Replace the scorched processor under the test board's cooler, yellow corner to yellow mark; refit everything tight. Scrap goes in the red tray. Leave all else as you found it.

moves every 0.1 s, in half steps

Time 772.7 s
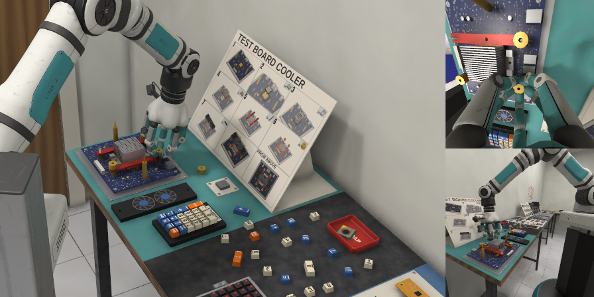C534 R472759633480598496587516453015t500484647i513493646m509511646r491512645l484495647e443635566

R498498498477606497500t500515491i485511489r506488493l521502488
R498500498477606497500i486513489m486488490r504485492l520502488
R498500498479606496500i487513490m483490490r501483492l521498488
R500500498479606496500i488514491m480493491r500481492l522494488
R499498496479604496500i489515491m477497491r500480491l522494487
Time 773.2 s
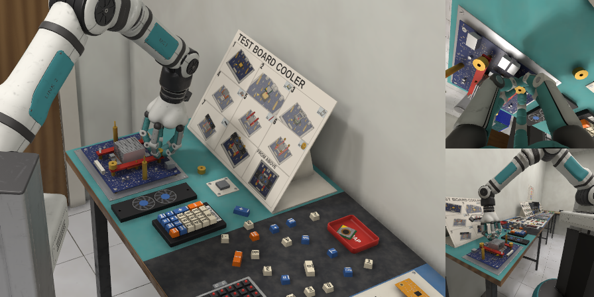C534 R472759633480598496510498401015t500486646i511492644m514506646r494516646l485495646e443635566

R499498496481592498500l520500488
R495498495485574499500t501511494i492515493r500477489l514509490
R491498496490544500500t500510495i494510495m482499493r500475488l510514492
R489498496496518501500t501509495i490504493m485502496l513514490
R489498496498504500500t501509495
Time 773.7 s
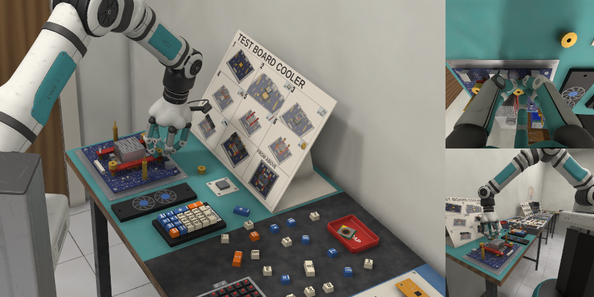C534 R474759633480598496458488410011t500490644i508496643m510504644r495519647l492489643e444635566

Rt501509495i492505495m484502496l512513491
Rt501507495i494505496m487501496r504479489l510510493
Rt500503498i498502498m496500498r501491496l504504497
R487498497t500499500i500500499m500500499r499500500l499500500
Ri500500499m500501500
